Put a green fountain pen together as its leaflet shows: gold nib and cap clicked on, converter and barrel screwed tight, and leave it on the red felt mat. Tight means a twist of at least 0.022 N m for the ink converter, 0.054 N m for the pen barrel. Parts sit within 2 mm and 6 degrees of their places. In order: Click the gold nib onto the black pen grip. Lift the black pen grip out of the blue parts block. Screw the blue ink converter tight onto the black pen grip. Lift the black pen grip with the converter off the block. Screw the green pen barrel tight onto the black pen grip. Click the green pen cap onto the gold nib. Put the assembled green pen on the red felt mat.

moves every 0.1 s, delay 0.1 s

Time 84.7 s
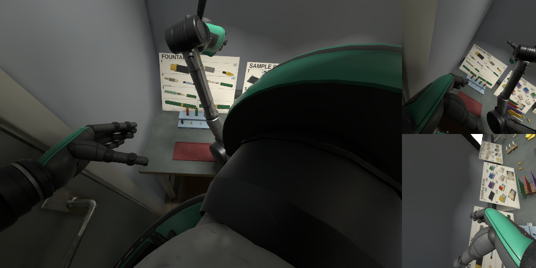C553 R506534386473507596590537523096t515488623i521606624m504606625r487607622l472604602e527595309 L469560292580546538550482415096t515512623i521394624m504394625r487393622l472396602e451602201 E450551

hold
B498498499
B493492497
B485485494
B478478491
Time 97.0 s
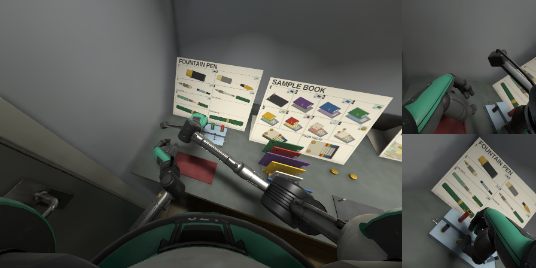C553 R495629357505597522521478595004t518533607i518561608m507543575r490540566l479539560e556594271 L469623332526549583595500470020t515470624i524436626m506435625r490460566l479461560e434600214 E501550

hold
hold
hold
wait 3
R498512498
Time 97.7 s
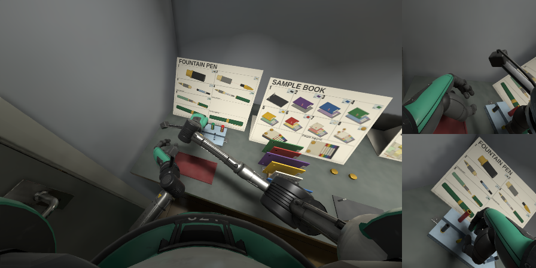C553 R495629357505597522521478595004t518533607i518561608m507543575r490540566l479539560e556594271 L469624332526549583595500470020t515470624i524436626m506435625r490460566l479461560e433600214 E501550

R497524497500501501500
R498526497
R499518499
R500509500
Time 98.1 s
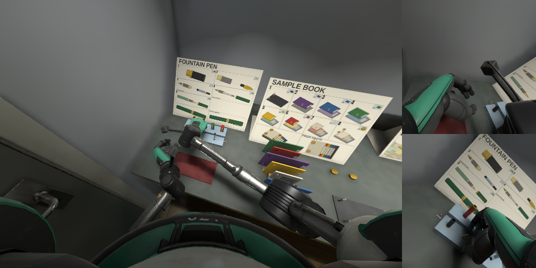C553 R494637356504598522522478595004t518533607i518561608m507543575r490540566l479539560e555595269 L469624332526549583595500470020t515470624i524436626m506435625r490460566l479461560e434600214 E501550

R500503500
hold
hold
Rt500505500i501495500
hold
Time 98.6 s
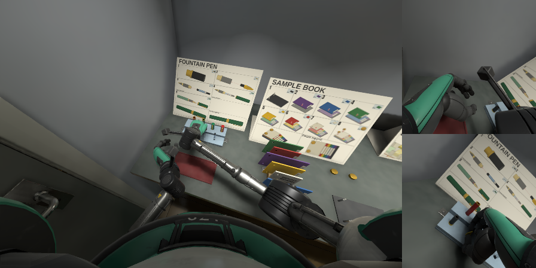C553 R494639356504597522522478595003t518534607i518560608m507543575r490540566l479539560e555595269 L469624332526549583595500470020t515470624i524436626m506435625r490460566l479461560e433600214 E501550

Ri501495500
Ri500495500
Rt500498499i500499499
Rt500500498i500497498m500500498r500500498l500500498
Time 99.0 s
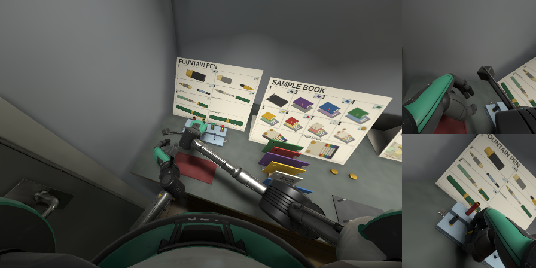C553 R494639356504597522522478595000t517537607i519555609m507543575r490540566l479539560e555595269 L469624332526549583595500470020t515470624i524436626m506435625r490460566l479461560e433600214 E501550

Rt501502497m500500497r500500497l501500497
Rt501504498i501497499
Rm500500497r500500497l501501497
Rm500500497r500500497
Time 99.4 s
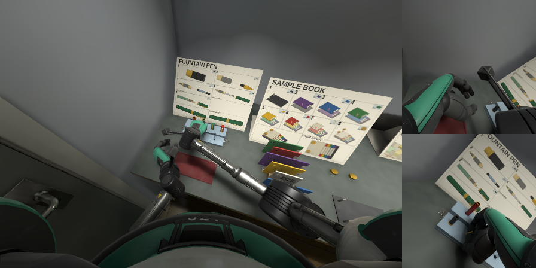C553 R494639356504597522522478595000t518537606i519554607m507544572r490540563l479539557e555595269 L469624332526549583595500470020t515470624i524436626m506435625r490460566l479461560e433600214 E501550

Ri500497499m500500497l500500498
R500499500m500500497r500500497l500500498
R500495500m500500497l500500498
R500489500499499500500
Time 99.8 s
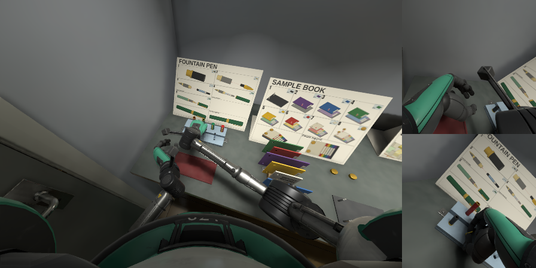C553 R494638356504597522522478595000t518536606i519554608m507544568r491540559l479540554e555595269 L469624332526549583595500470020t515470624i524436626m506435625r490460566l479461560e433600214 E501550

R498484500499496500500t500504499m500500497r499501498l500501499
R497482501500492500500
R495484502499486499500
R494487502499482499500
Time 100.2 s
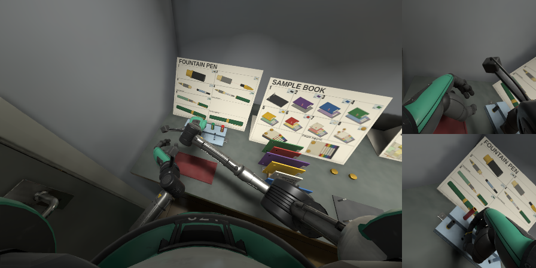C553 R494632357503598522515478596000t518537606i519554608m507544565r490541558l478541553e556595270 L469624332526549583595500470020t515470624i524436626m506435625r490460566l479461560e434600214 E501550

R493488502499480499500i501496498m500501499r500502499l500501499e518494509
R493488502499480500500
R492488503499480500500
R492490503498480500500
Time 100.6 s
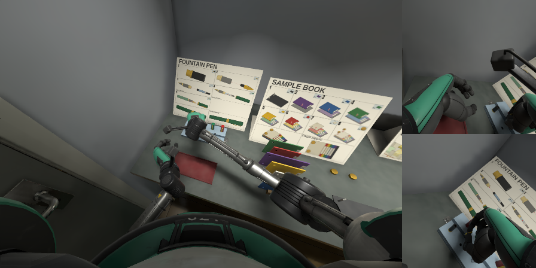C553 R490627358497598520484480597000t517537606i519554608m507545564r490543557l478542552e564592273 L469624332526549583595500470020t515470624i524436626m506435625r490460566l479461560e433600214 E501550

R492492503498480499500
R494495503499480499500
R495497502499480500500
R496499502499479500500
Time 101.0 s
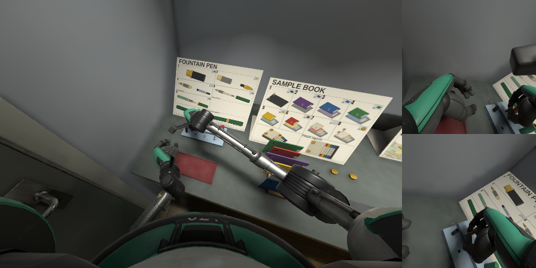C553 R487624359493598517458481589000t517537606i519554608m507545564r490543557l478542552e569588278 L469624332526549583595500470020t515470624i524436626m506435625r490460566l479461560e433600214 E501550

R495499502498479500500
R495501502498480500500
R494501502499480500500
R495501503499480499500
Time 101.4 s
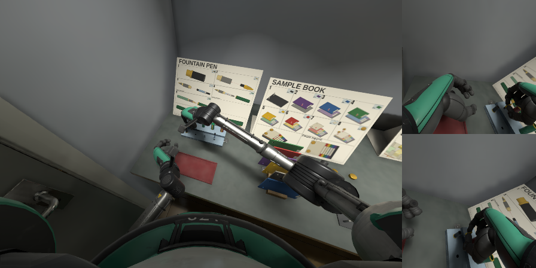C553 R485624359490598514437483576000t517537606i519554608m507545564r490543557l478542552e571585281 L469624332526549583595500470020t515470624i524436626m506435625r490460566l479461560e433600214 E501550

R495501503498480499500
R495500502498480500500
R494501501498480500500
R495501502499481500500
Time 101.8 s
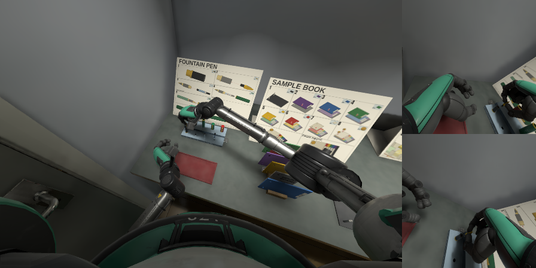C553 R482625360488599509418485555000t517537606i519554608m507545564r490543557l478542552e572579287 L469624332526549583595500470020t515470624i524436626m506435625r490460566l479461560e433600214 E501550

R496504502499485500500
R498506501500490500500
R499505500
R500502499500498500500
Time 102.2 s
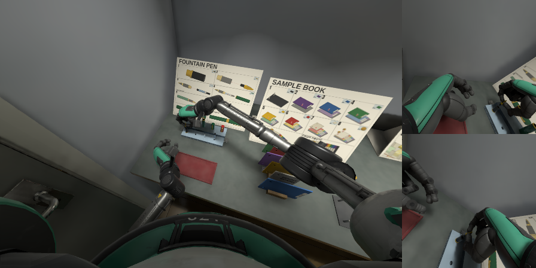C553 R481627360486599506409485539000t517537606i519554608m507545564r490543557l478542552e568576290 L469624332526549583595500470020t515470624i524436626m506435625r490460566l479461560e434600214 E501550

hold
hold
R500500500
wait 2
R501502501
R501504501
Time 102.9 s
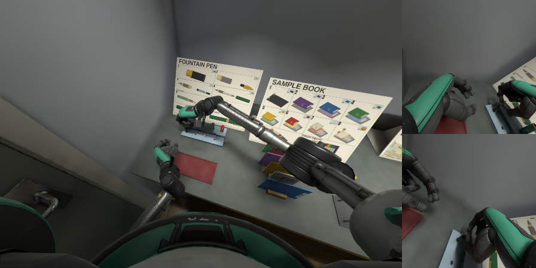C553 R481627360486599506409485538000t517537606i519554608m507545564r490543557l478542552e568576290 L469624332526549583595500470020t515470624i524436626m506435625r490460566l479461560e433600214 E501550

R500504501
R500503500
R500503500
R500503500
